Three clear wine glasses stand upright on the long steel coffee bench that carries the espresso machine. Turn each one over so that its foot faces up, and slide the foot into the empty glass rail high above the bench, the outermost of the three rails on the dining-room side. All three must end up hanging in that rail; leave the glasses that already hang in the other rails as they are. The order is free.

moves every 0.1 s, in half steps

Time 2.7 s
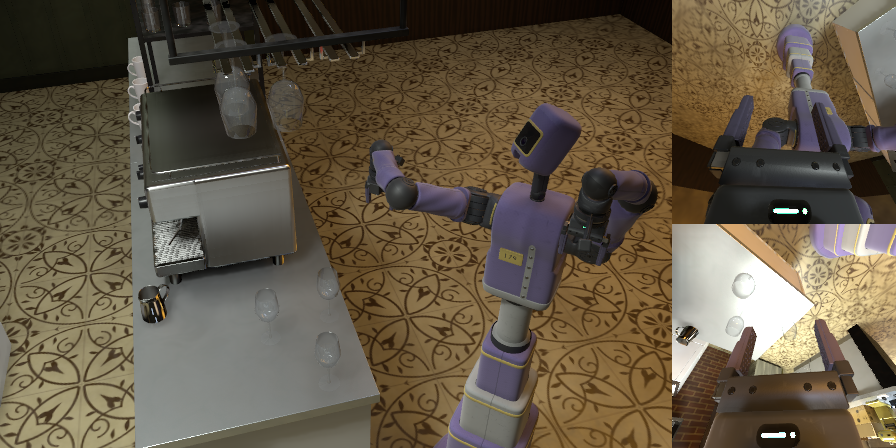C537 R524789649500600500586500449068e535740595 L623730517500600500414500551068e660711549

R504498501 L504500501
R504502501 L504504501
R502510501e499516496 L504512501e495512497
R502520501e499530496 L504522501e495526497
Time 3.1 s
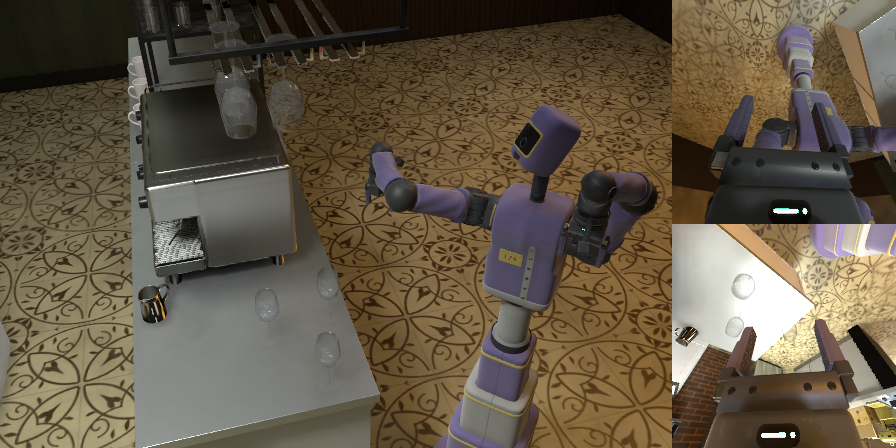C537 R524791649500600500586500449068e535741595 L623732517500600500414500551068e660712549

R504532501e499540496 L504532501e495536497
R504540501e497546497 L504542501e499540496
R504548501e497550495 L505550503e505542497
R504548501e497548497 L505548503e503542495
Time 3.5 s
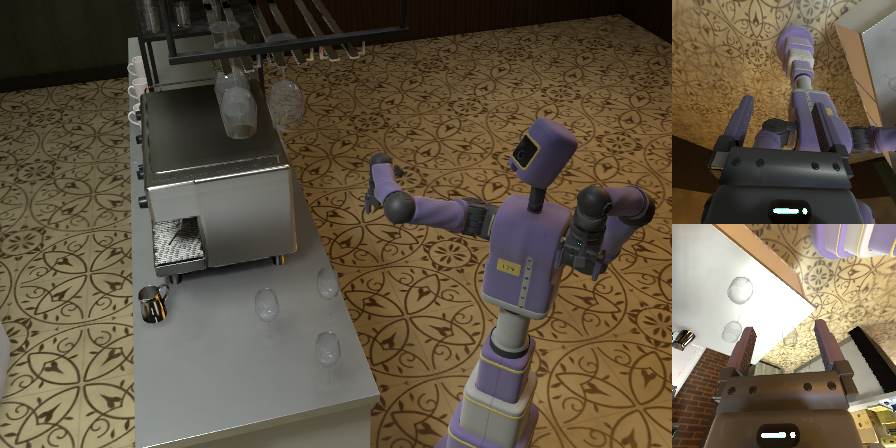C537 R524801649500600500586500450068e534751595 L623742517500600500414500551068e661720548

R504542501e499544496 L504542501e497542497
R502538501e499544496 L504540501e495542497
R502538501e497544497 L504540501e495542495
R502540501e499544496 L504540501e497542495
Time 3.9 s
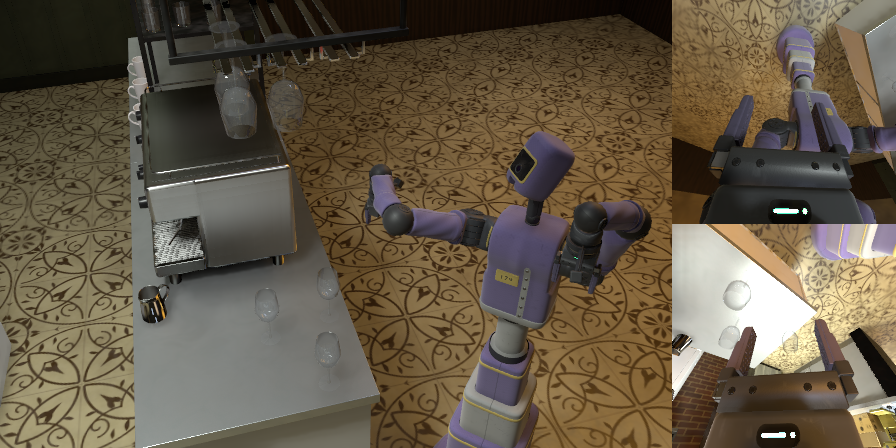C537 R524811649500600500586500449068e534761595 L623751517500600500414500551068e662729548

R504540501e499544494 L504540501e497542495
R504540501e497546495 L504542501e497542497
R504538501e497546495 L504542501e497542497
R502538501e499544496 L503540503e497542495
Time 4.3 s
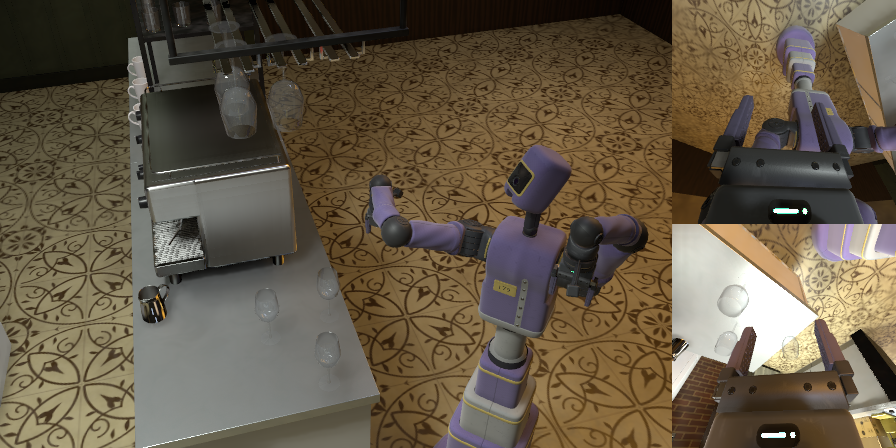C537 R524820649500600500586500450068e533771595 L623760517500600500414500551068e662739548

R502538501e499542496 L503538503e495542495
R502540501e499544494 L504540501e495542497
R504538501e497546495 L504540501e495542497
R504538501e497546495 L504540501e497542495
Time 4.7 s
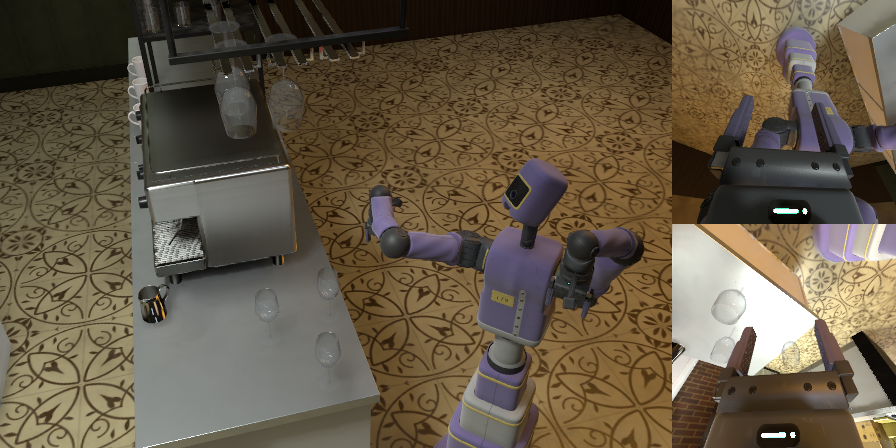C537 R524829649500600500586500450068e532780595 L623769517500600500414500551068e662748547

R502540501e497544497 L504542501e497542495
R502536501e497542497 L504540499502500500500e492542494
R504526501e499540496 L502532500e486540493
R504516501e499528496 L502520500e486528495
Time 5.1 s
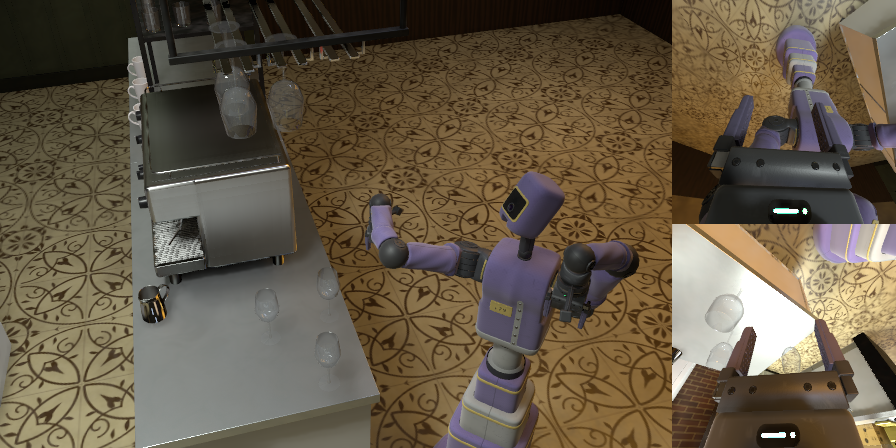C537 R524836649500600500586500449068e532790595 L622777517501600501414500551068e661757547

R502506501
hold
hold
hold
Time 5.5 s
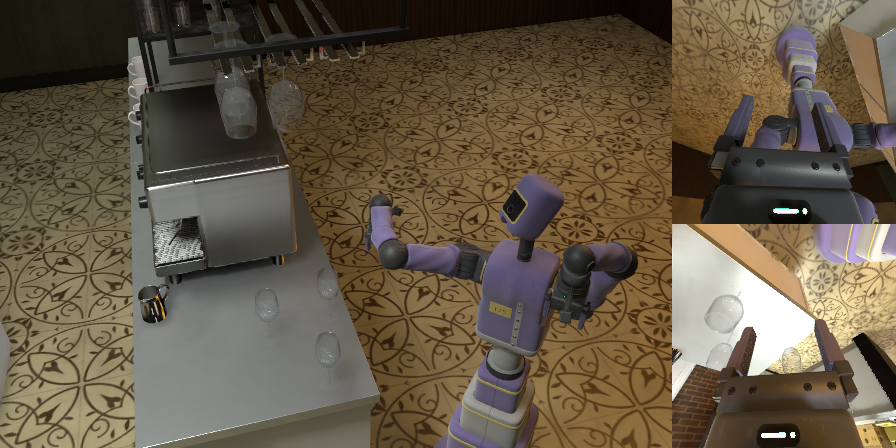C537 R524836649500600500586500449068e531791595 L622777517500600501414500551068e661758547

hold
R503506497502498491480
R507514494505496480500
R510526491512494466500
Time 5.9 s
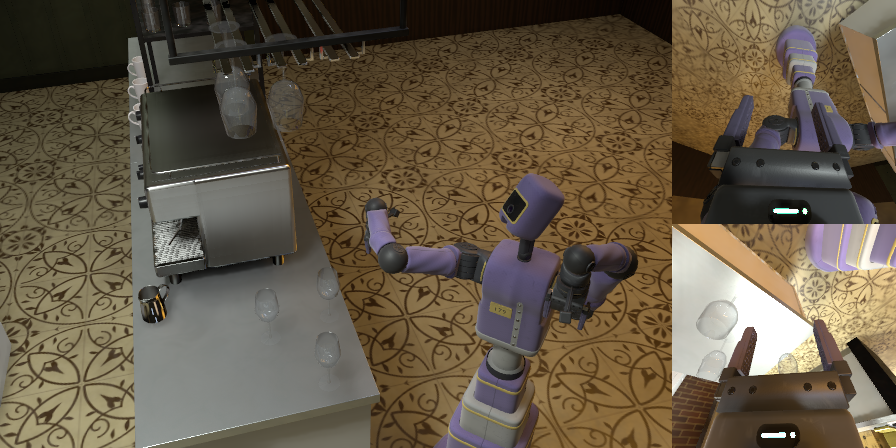C537 R525839648511599503587492451058e531793593 L622778517500600501414500551068e661758547

R512536491521492452500
R513542495533490440500
R513546503543486434500
R509548512553482438500
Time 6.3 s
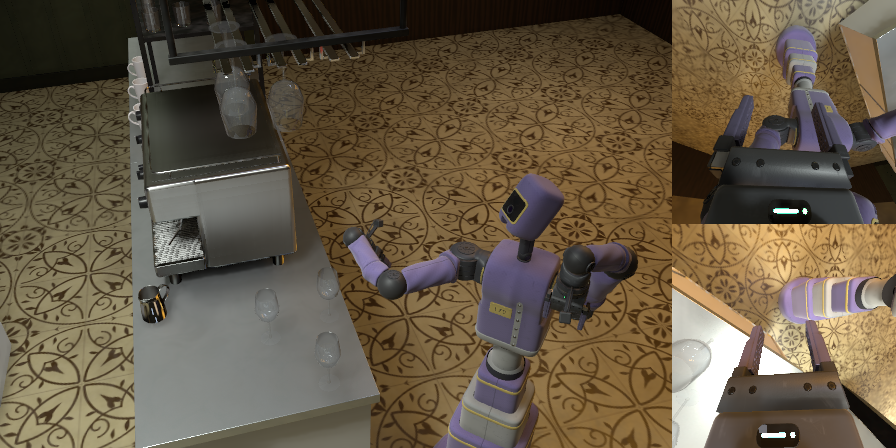C537 R527849648552579532581465453048e531810586 L622778517500600501414500551068e661758547

R503550520558476444500
R497556528561468454500
R490560533561458462500
R482570537559448471500
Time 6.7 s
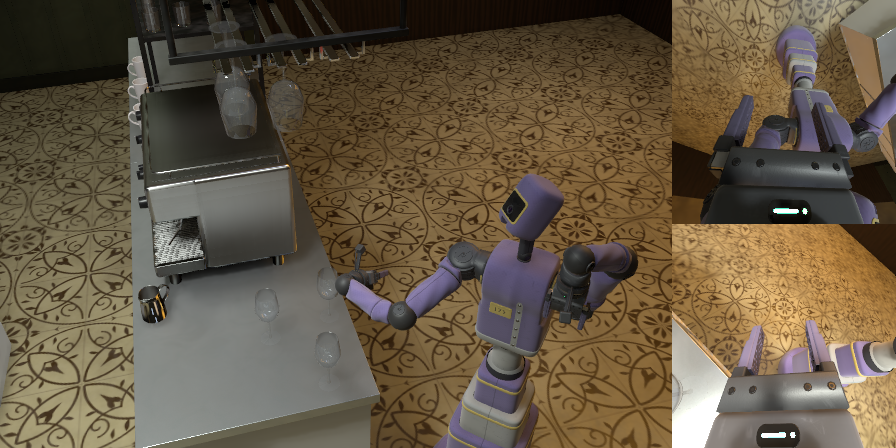C537 R525862654557533576581460457048e538837582 L622778517500600501414500551068e661758547

R475580541553438483500
R471590540540430494500
R464594536525424502500
R454590524507422513500
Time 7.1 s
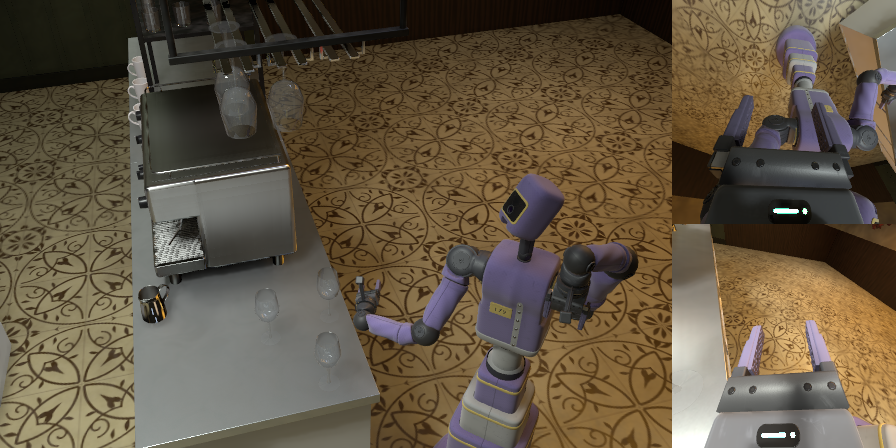C537 R517882662509507599593465494048e556860587 L622778517500600501414500551068e661758547

R446580505493420520500
R433562478481422523500
R422542451473426525500
R422522435471434526500
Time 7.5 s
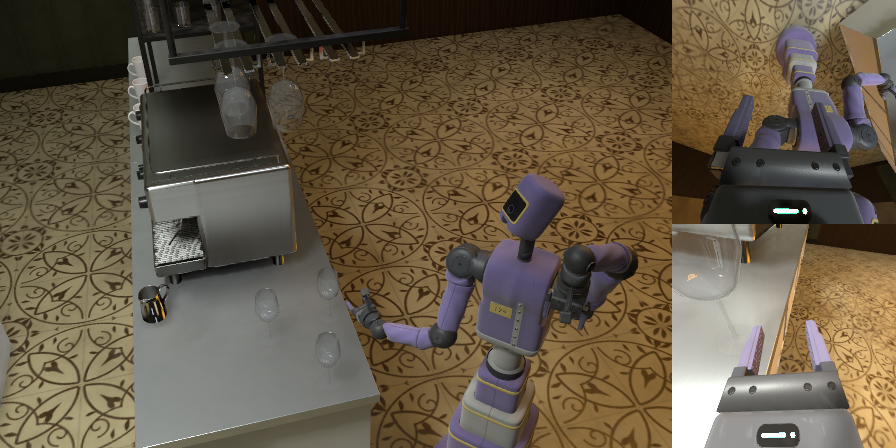C537 R503895656454517587586484549048e570867591 L622778517501600501414500551068e661758547

R431504430475446523500
R451494444482462517500
R470492462488476511500
R485492479493488506500
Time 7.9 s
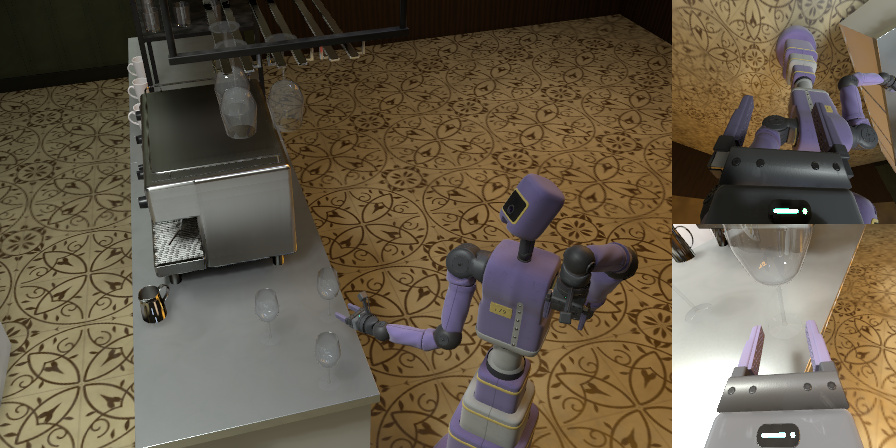C537 R494896646432521570572499570048e574868590 L622778517501600501414500551068e661758547

hold
hold
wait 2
R500496502
R503494503
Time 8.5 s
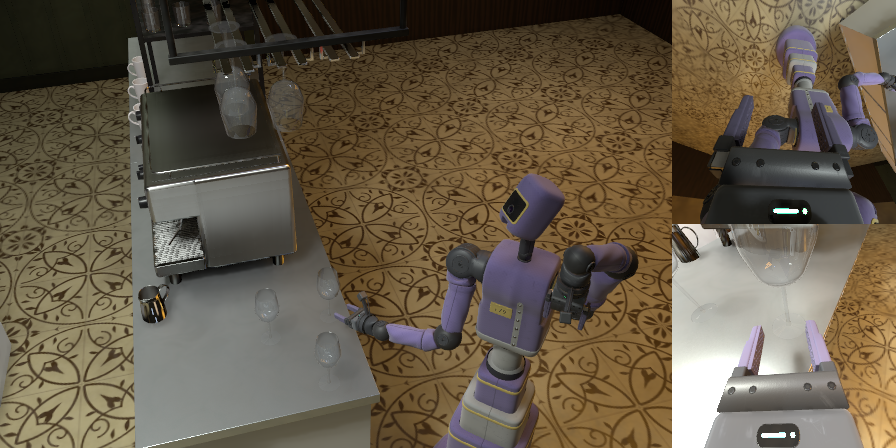C537 R493895645431521570571500570048e574867590 L623778517500600501414500551068e661758547

hold
hold
hold
R494500508500500500497
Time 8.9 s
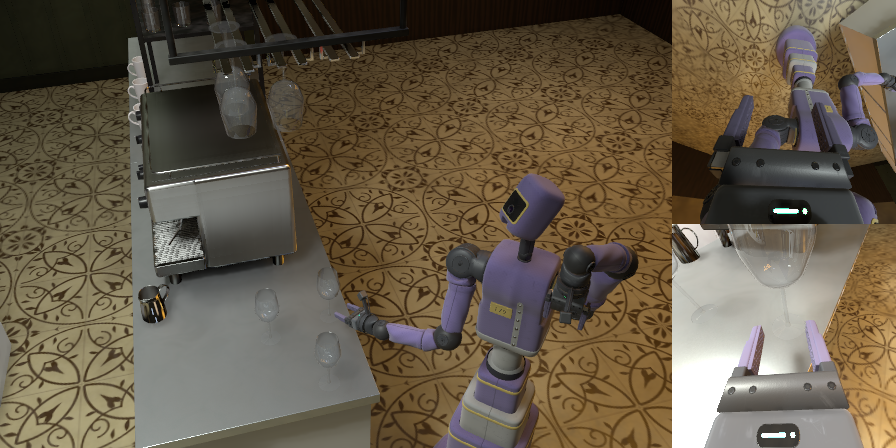C537 R493895645431521570571500570048e574867589 L622778517500600501414500551068e661758547

R488502517
R479504530
R468506539500498500486
R464506544
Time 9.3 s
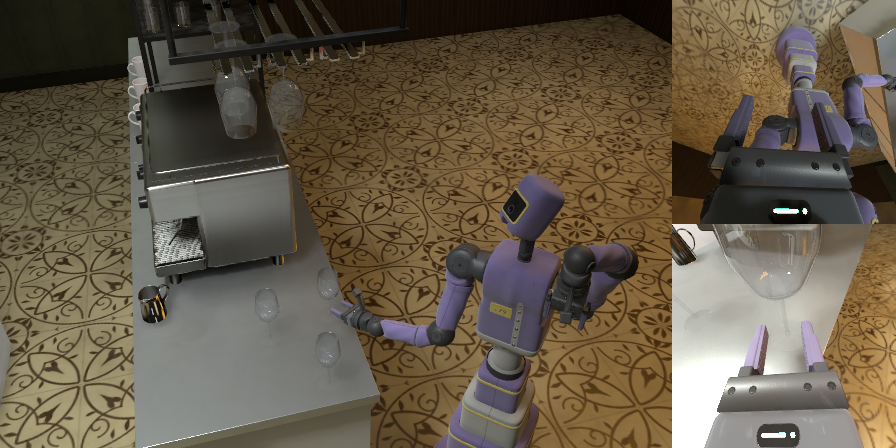C537 R488896651431521570571500570034e568868595 L623778517500600501414500551068e661758547

R464508544500500500494
R470506536
R480504526
R489502515
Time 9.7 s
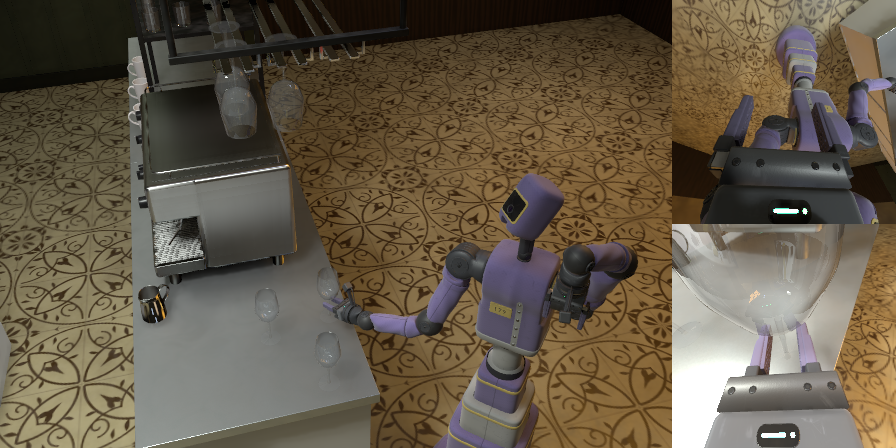C537 R481898659431521570571500570028e562868605 L622778517500600501414500551068e661758547

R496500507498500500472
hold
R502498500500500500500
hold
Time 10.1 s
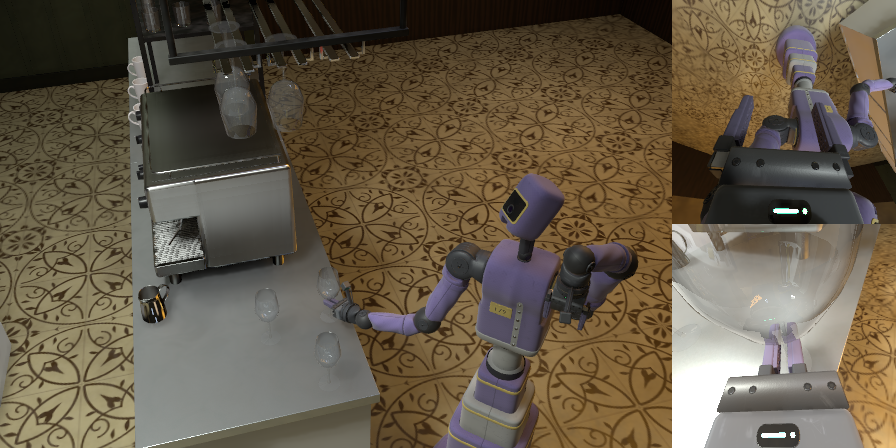C537 R480898660431521570571500570007e561868607 L622778517500600501414500551068e661758547

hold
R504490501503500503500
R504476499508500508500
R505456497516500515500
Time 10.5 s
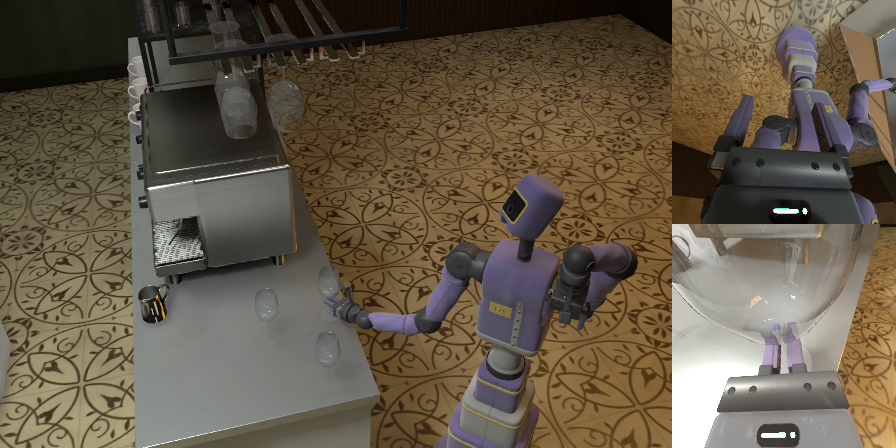C537 R480896660431517570571500570007e562868607 L622778517501600501414500551068e661758547

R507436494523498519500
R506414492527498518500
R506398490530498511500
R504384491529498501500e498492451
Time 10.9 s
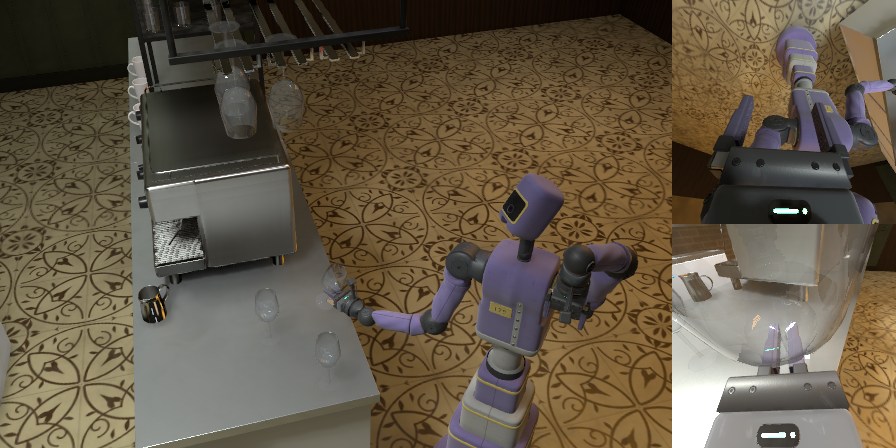C537 R481879658429496570571494571009e566870606 L622778517501600501414500551068e661758547

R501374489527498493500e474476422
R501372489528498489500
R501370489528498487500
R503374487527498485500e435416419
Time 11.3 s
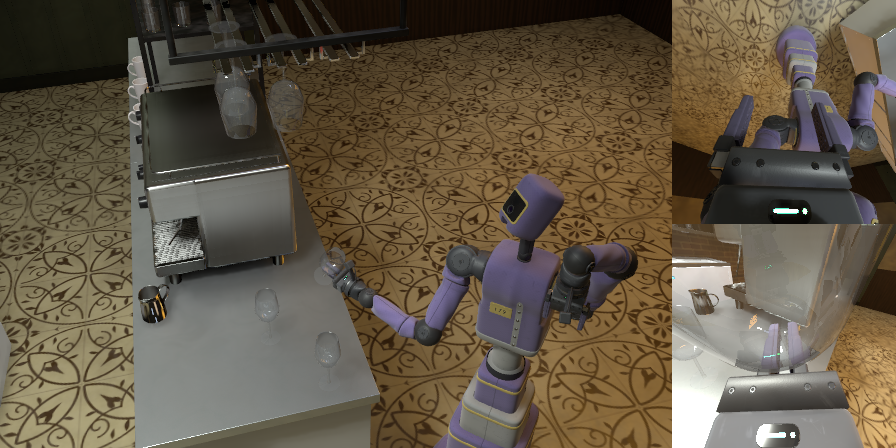C537 R480851655427487567568473569009e556859586 L622778517501600501414500551068e661758547

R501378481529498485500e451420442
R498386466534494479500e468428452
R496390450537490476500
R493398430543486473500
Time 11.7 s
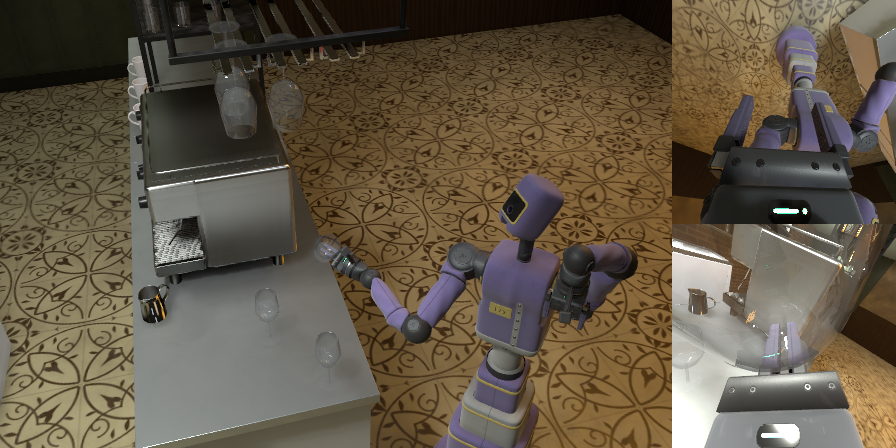C537 R480826648422484560558446561007e548842574 L622778517501600501414500551068e661758547

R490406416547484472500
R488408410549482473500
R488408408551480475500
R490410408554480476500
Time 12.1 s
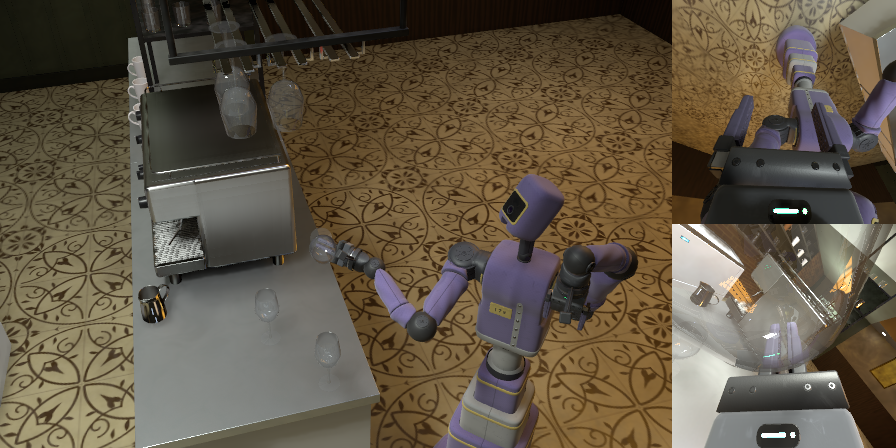C537 R477806629411483543536416541007e551831566 L622778517501600501414500551068e661758547

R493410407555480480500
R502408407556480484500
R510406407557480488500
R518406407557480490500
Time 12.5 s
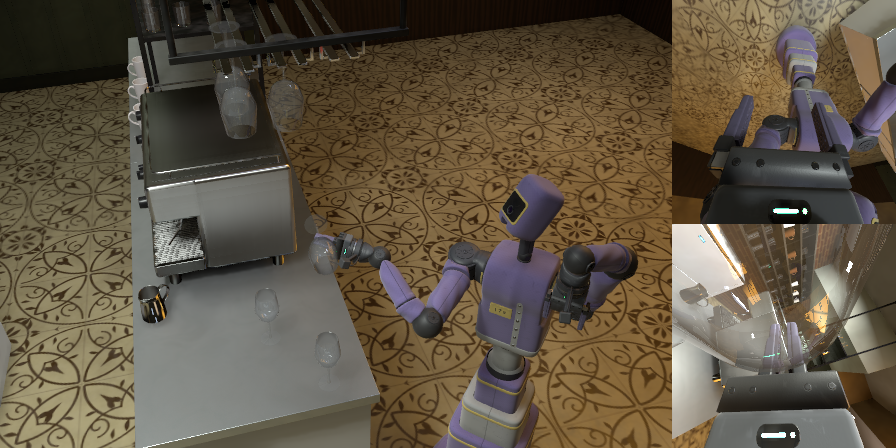C537 R477787609404482522520402505007e554822562 L622778517501600501414500551068e661758547

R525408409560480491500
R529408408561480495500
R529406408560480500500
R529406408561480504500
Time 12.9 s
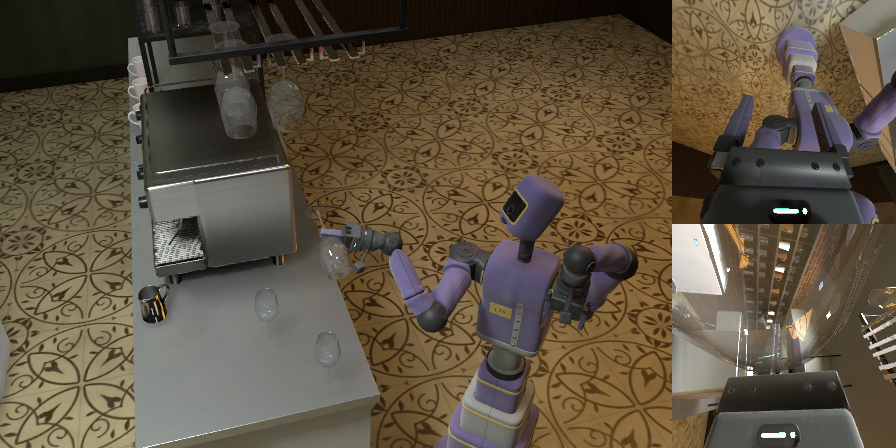C537 R482767589402482501517408464007e555814560 L623778517501600501414500551068e661758547

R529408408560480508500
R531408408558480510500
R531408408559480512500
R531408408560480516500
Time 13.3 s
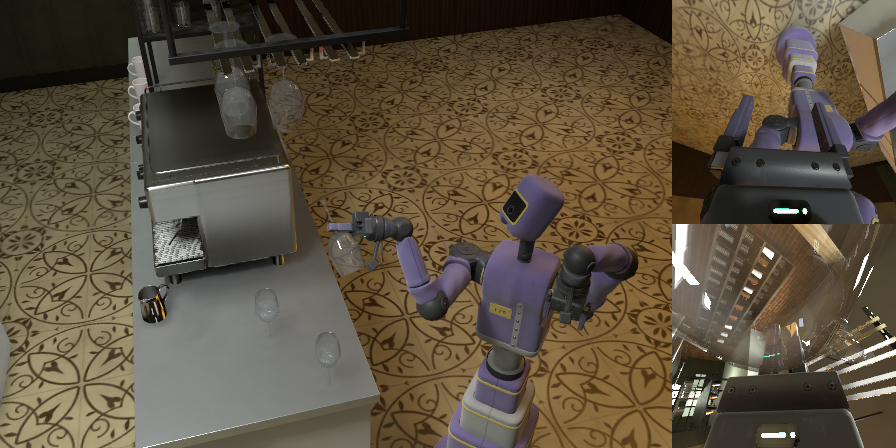C537 R488747570404481479529434431007e555803561 L623778517501600501414500551068e661758547

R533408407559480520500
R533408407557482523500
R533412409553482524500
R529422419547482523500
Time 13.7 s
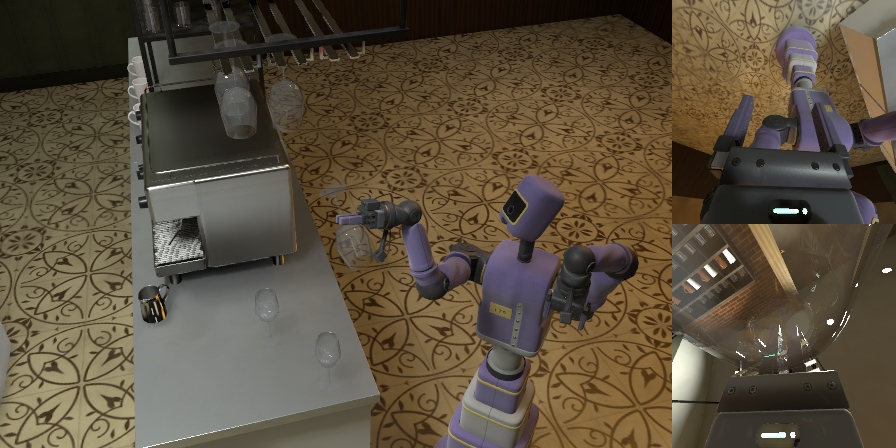C537 R495727551411480459545473415007e555788566 L623778517500600501414500551068e661758547

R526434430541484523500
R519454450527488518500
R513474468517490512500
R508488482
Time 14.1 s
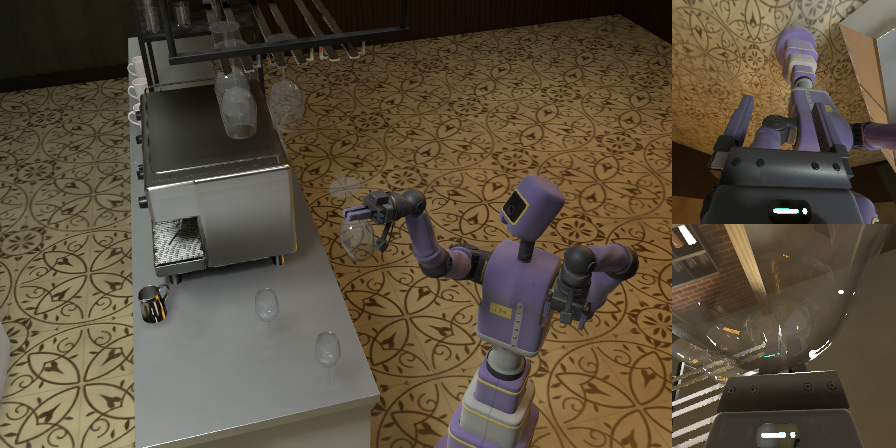C537 R499716540418479447554499416007e556777573 L623778517500600501414500551068e661758547

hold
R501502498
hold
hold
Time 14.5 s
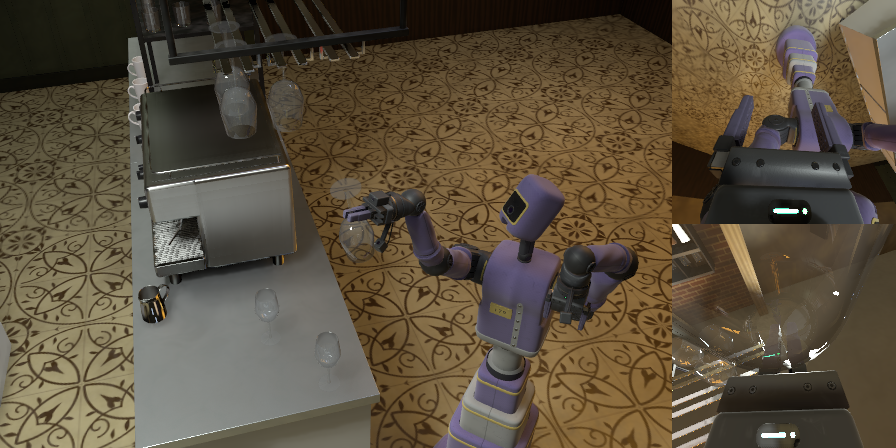C537 R499715538418479446555500416007e557777573 L623778517500600501414500551068e661758547

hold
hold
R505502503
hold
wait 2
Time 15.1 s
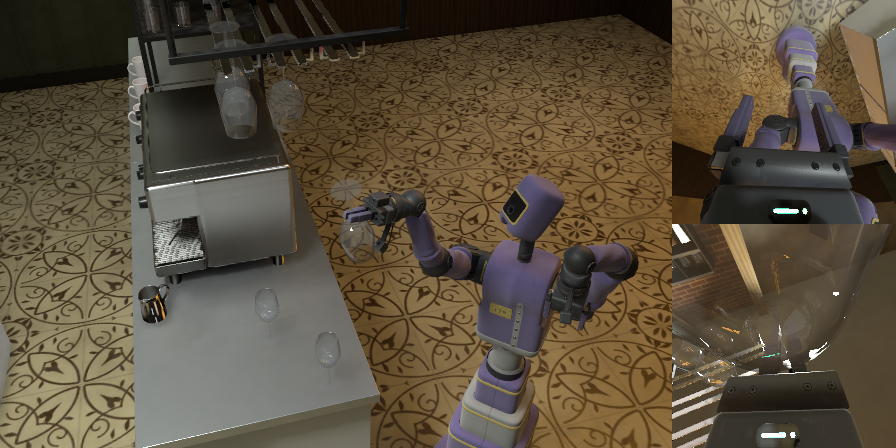C537 R499716538418479446555500416007e557777573 L623778517500600501414500551068e661758547

R503496503 L502498501
R503490505e500492500 L503492503e495492495
R503482505e498484500 L503482503e495482495
R503474503e497476503 L503472503e493474496
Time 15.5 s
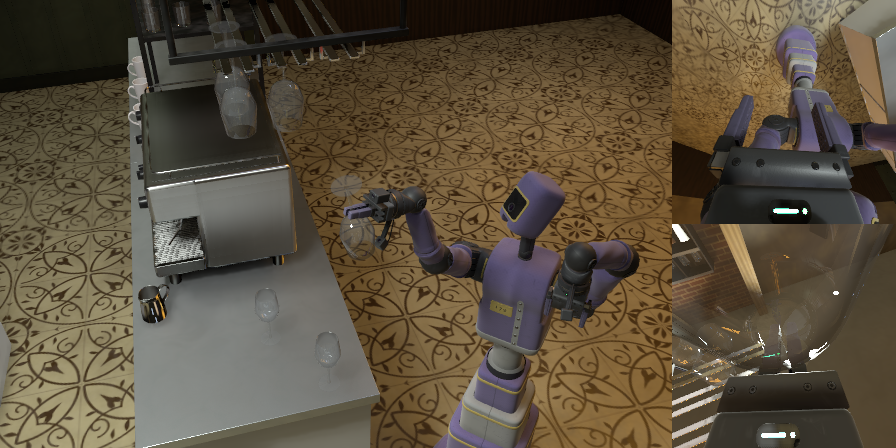C537 R499713539418479446555500416007e557775573 L623775517500600501414500551068e661756547

R503466503e497466505 L503466503e493468496
R503458503e500458506 L501460504e491462496
R503450503e501450512 L500452502e487460497
R503446503e502444516 L502448501e481456505
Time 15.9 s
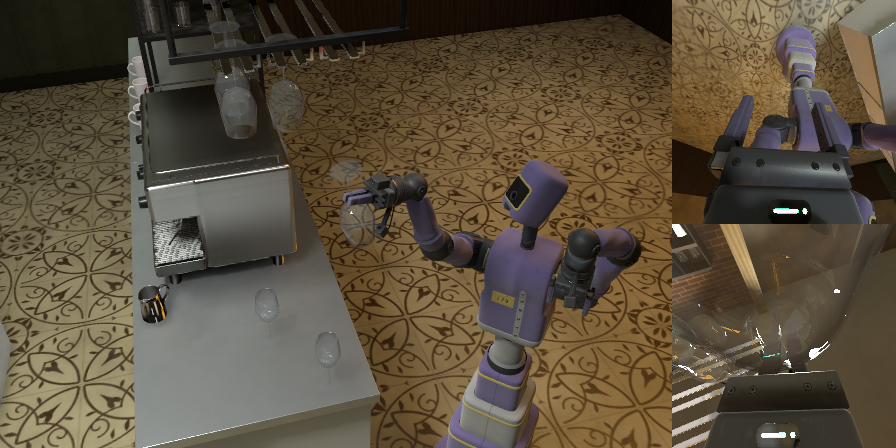C537 R499703539418479446555500416007e557766575 L623765517500600501414500551068e660748547

R503452503e501450512 L503452503e483454506
R503458505e499458504 L503458503e490460500
R503460503e501460504 L502460501e491462496
R502458501e501458504 L502460501e491460498
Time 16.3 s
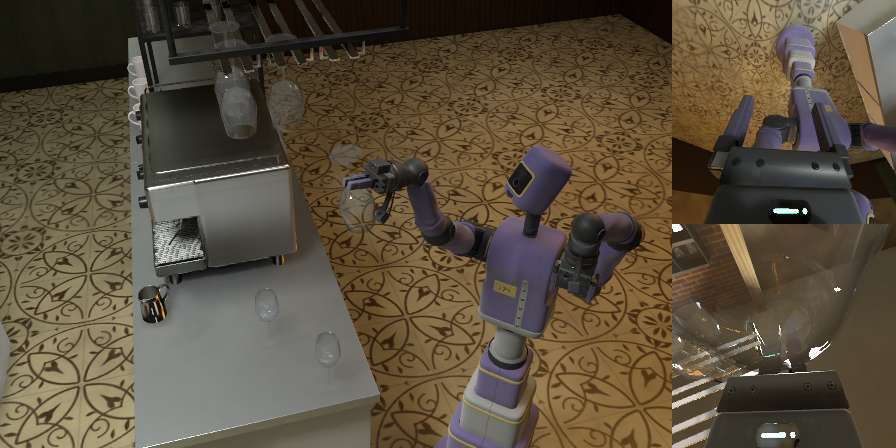C537 R499693539418479446555500416007e557755577 L623755517500600501414500551068e659738549

R504456501e499456504 L503458503e491460498
R505456503e500456506 L503456503e489460499
R503460505e500460502 L503460503e492462494
R503460505e501458504 L502460501e491462496
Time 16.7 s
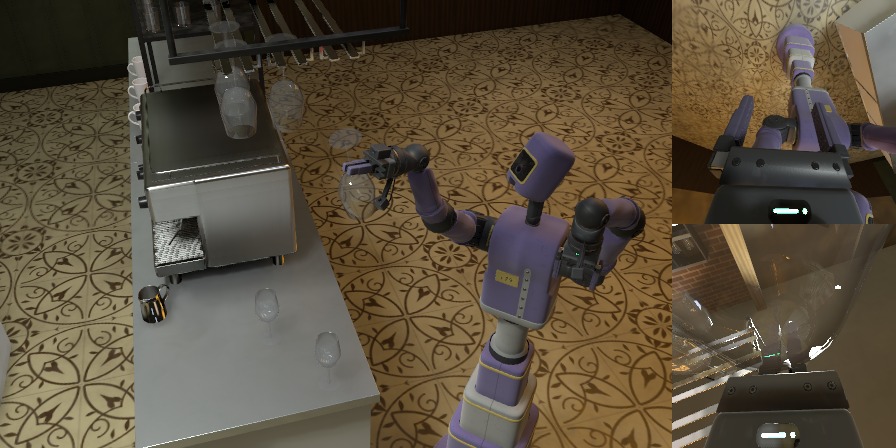C537 R499684539418479446555500417007e557745578 L623746517500600501414500551068e658729549

R502460501e499460504 L502460501e491462496
R503462503e498462500 L503462503e496464493
R505460503e500460502 L503460503e493462496
R505460503e500460502 L502460501e492462494
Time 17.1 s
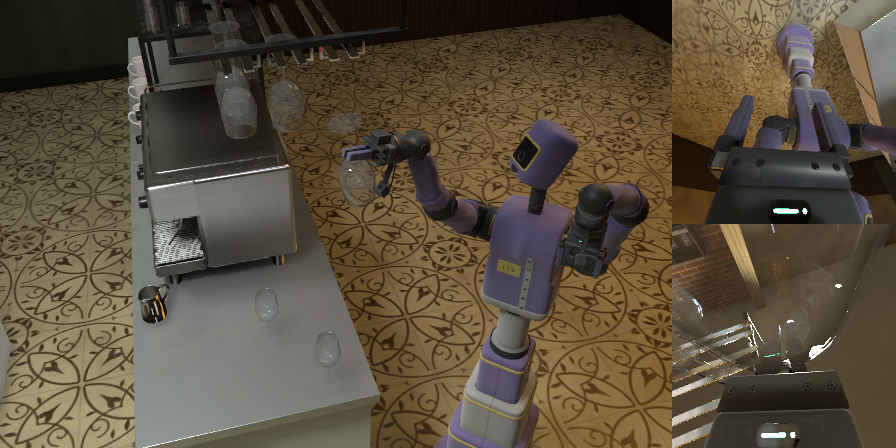C537 R499675539418479446555500416007e557736578 L623737517501600501414500551068e658720550

R503458503e500458502 L503460503e492462494
R503458503e501458504 L503460503e491460496
R505460503e499458504 L502458501e491462496
R505460503e499460502 L502460501e492462494
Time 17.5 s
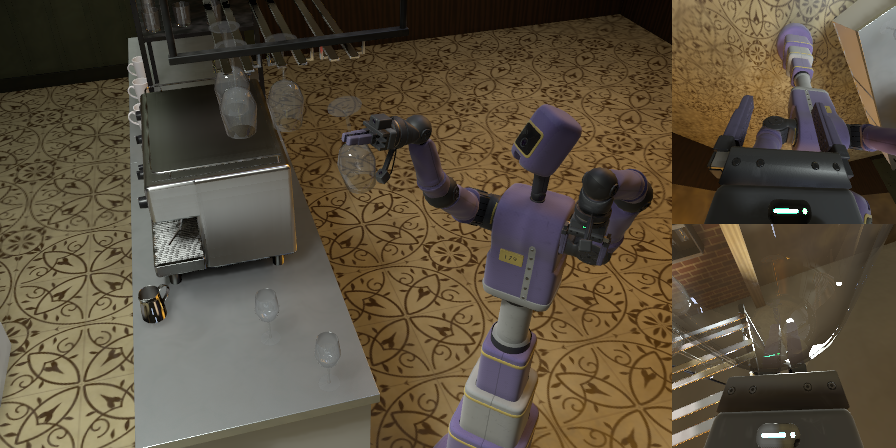C537 R499666539418479446555500416007e557727579 L623728517500600501414500551068e658710550

R503462503e498462500 L503462503e496464491
R503460503e500460502 L503460503e494462493
R503458503e501456504 L503458503e489460499
R505458503e501458504 L503458503e489460499
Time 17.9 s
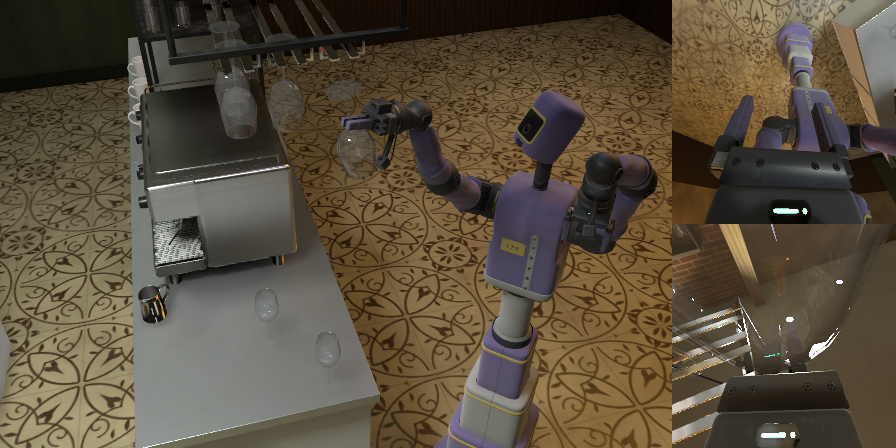C537 R499657538418479446555500417007e557718579 L623719517501600501414500551068e658701550

R503460505e499460502 L503460503e492462494
R503462505e498462499 L503462503e496464491
R505468503e496470493 L502468501e504468484
R505474503e493480489 L502476501e507470486
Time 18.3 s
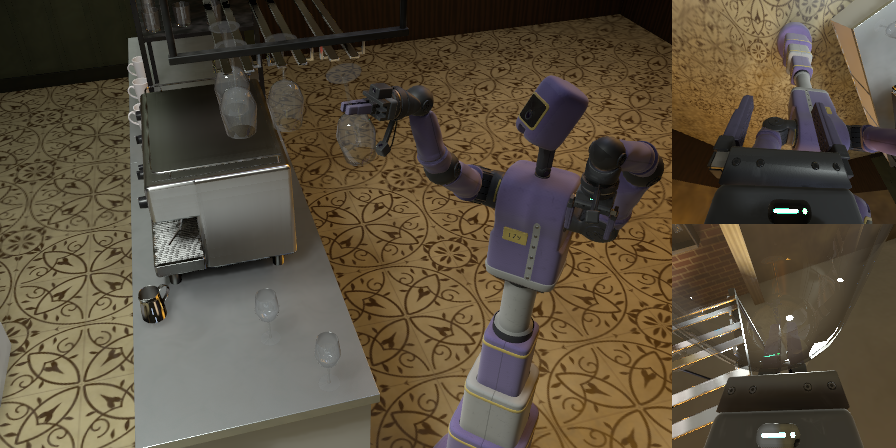C537 R499649539418479446555500417007e557710579 L622711517500600501414500551068e658693549

R504484501e494488493 L504484501e500480494
R503492503e498494499 L505492503e493492496
hold
L501498506
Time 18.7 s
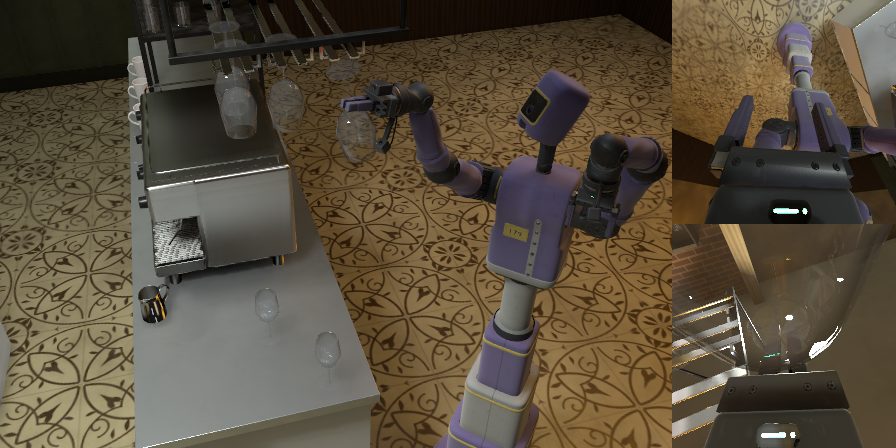C537 R499648538418479446555500416007e556708578 L622710516501600501414500551068e660690549

hold
hold
R505498505499500502508
R508498506498500507492
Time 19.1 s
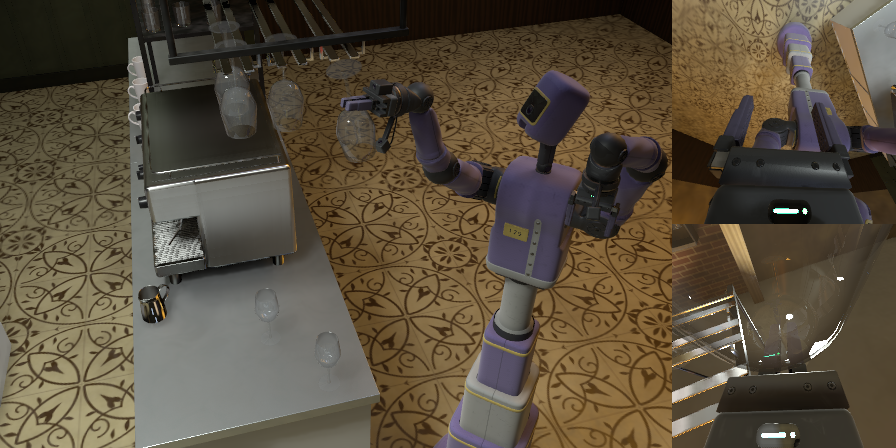C537 R499647539419478446555500416007e556709578 L622709517500600501414500551068e659690549

R509498510493500512497
R508496515489500515500
R505494521489502515500
R503494530491504515500
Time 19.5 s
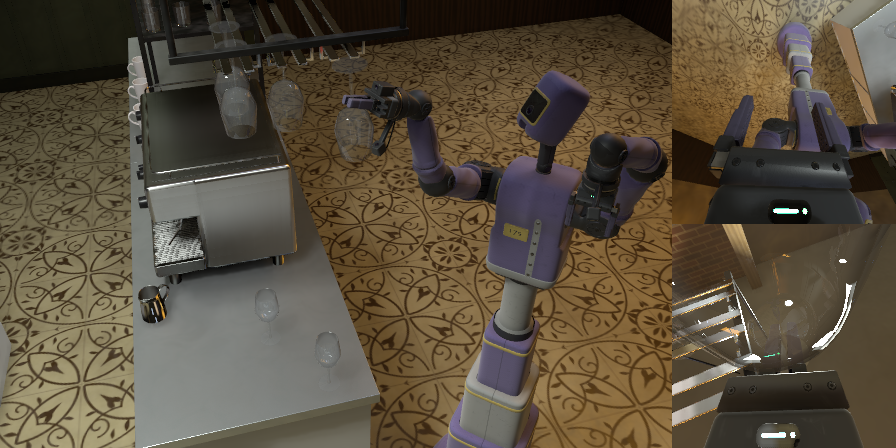C537 R500647542421466449554500416007e553715574 L622709516500600501414500551068e659690549

R500496543494506510500
R494498551495508505500
R489498556497510503500
R488498559500510502500
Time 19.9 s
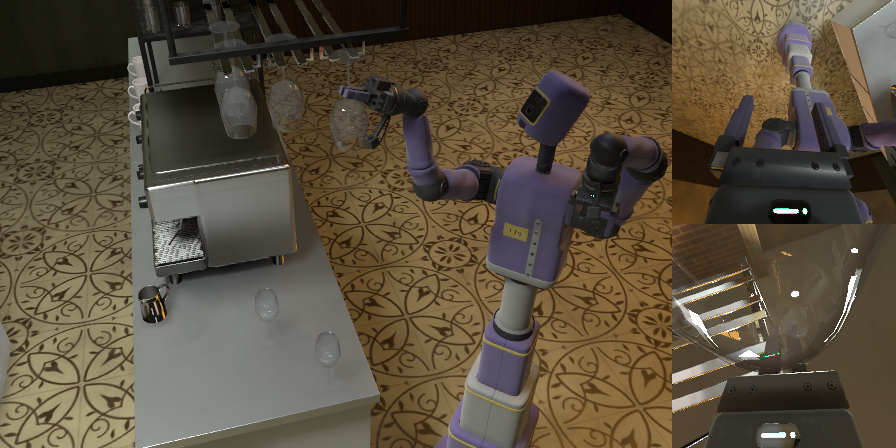C537 R498647553420461455549500413007e550719575 L622709517500600501414500551068e660690549

R488496561500510500500
R489498563500510500500
R486498567500512500500
R483498574500514500500
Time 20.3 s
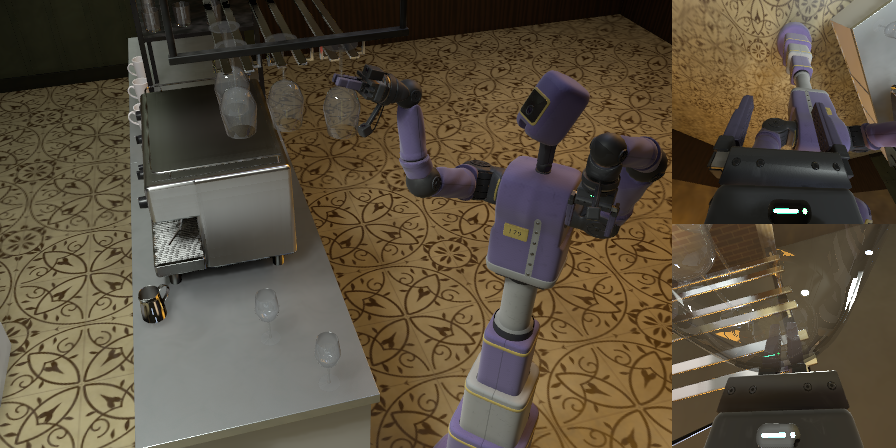C537 R494646567416461462541501409007e546719579 L622709517500600501414500551068e659690549

R483498580500514500500
R482498585498516500500
R483498589498516500500
R481498591500516500500
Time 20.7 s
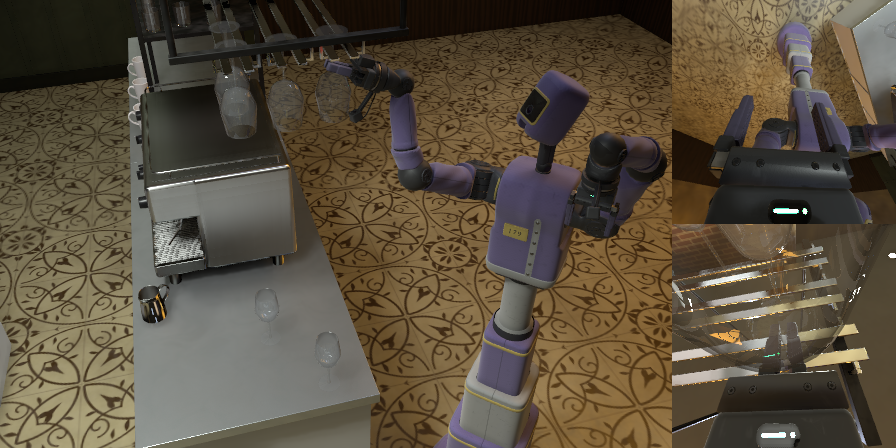C537 R489647586412461472530500405007e542718585 L622709517500600501414500551068e659690549

R481500589500516500500
R483500589500516500500
R483498589500518500500
R484498586498518500500
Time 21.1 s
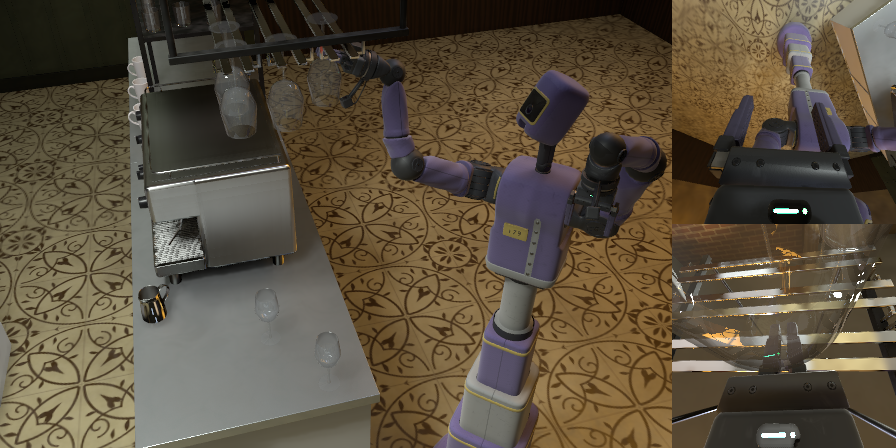C537 R484647605409461483518501402007e538716593 L622709517501600501414500551068e659690549

R486500578498514500500
R488502569500512500500
R493502553500510500500
R497504538500508500500
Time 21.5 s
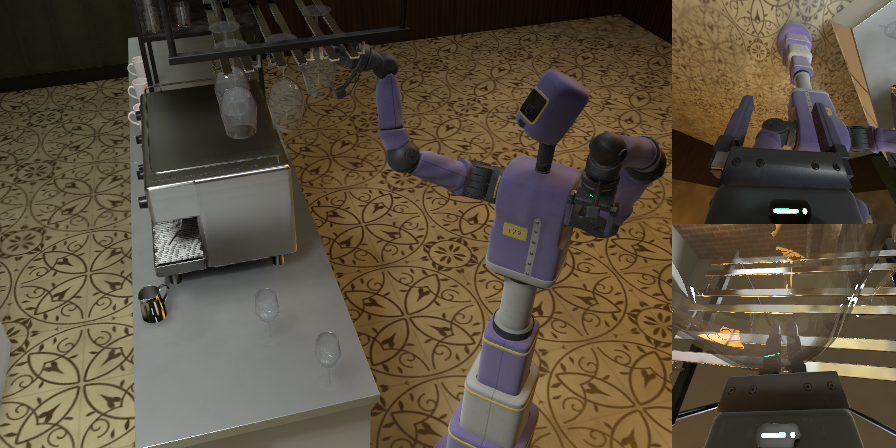C537 R480648619408461491510500400007e536715600 L622709517501600501414500551068e659690549

R500504525
R501502514500502500500
R504500507
R505498503500502500513
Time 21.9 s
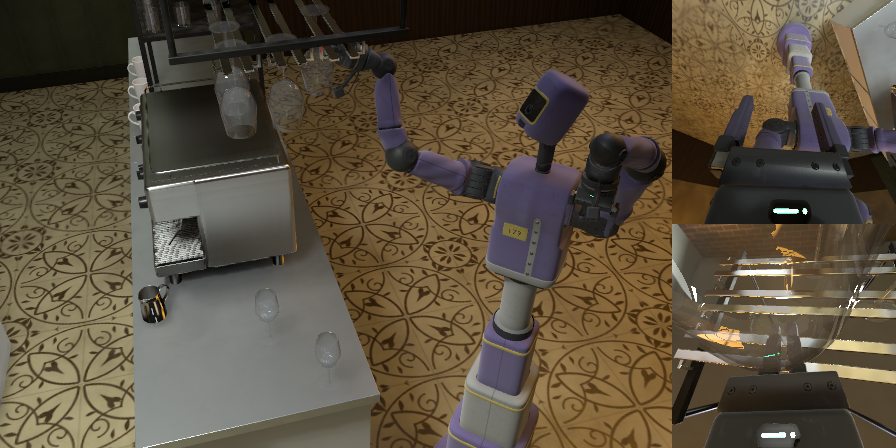C537 R480649621408462492508501400007e535716602 L622709517501600501414500551068e659690549

hold
hold
hold
R507498502499500502504
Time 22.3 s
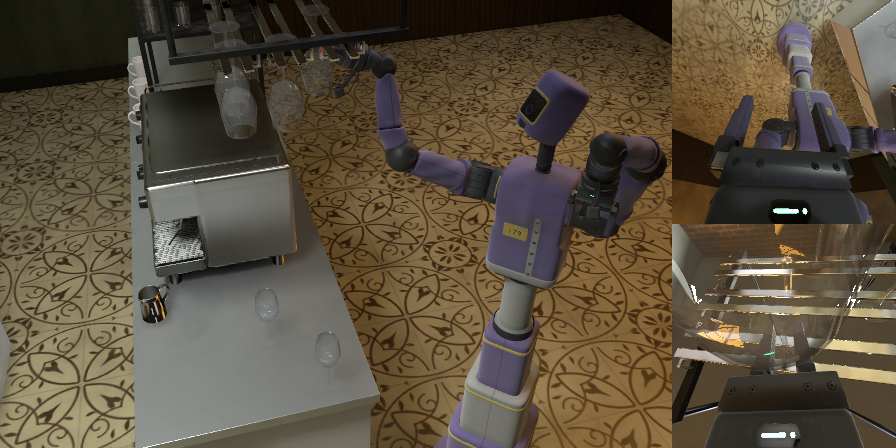C537 R480649621408461493507500400024e535716602 L622709517500600501414500551068e659690549

R513498503
R523498502500500500510
R542498504
R557498506500500500510
